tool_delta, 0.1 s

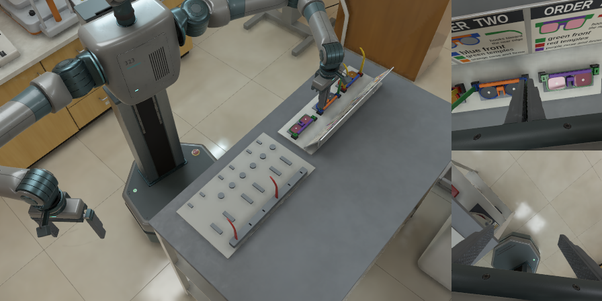R -490 1050 480, 0 100 0, -100 0 6, 128. L 303 1239 1091, 0 100 0, -70 0 -72, 4. Base. Camera 1316, -5 81 58, 100 7 0

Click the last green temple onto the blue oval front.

R501500500500500500500 L499493504501500500496 B500500500
